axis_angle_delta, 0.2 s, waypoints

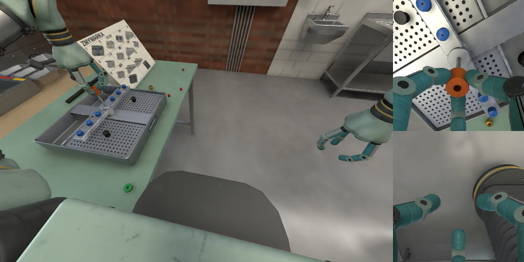R 411 -382 103, 0 0 -100, -87 50 0, 48, tips 0 -32 147, 28 16 147, -28 16 147. L 450 484 187, -3 0 -100, 0 100 0, 19, tips 0 17 146, 16 -9 146, -15 -9 146. Base. Camera 99 15 472, 62 12 -78, 20 -98 0

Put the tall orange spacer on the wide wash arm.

right position: 0.0 0.0 0.0; gripper: 4.8; thumb: 0.0 0.0 0.0; index: 0.0 0.0 0.0; middle: -0.1 -0.1 0.0
left position: -0.1 0.0 -0.6; rotation: -0.59 0.80 -0.12 0.1; gripper: 0.4; thumb: 0.0 -1.6 -0.8; index: -2.1 1.3 -1.4; middle: 2.0 0.9 -1.1
base: 0.0 0.0 0.0
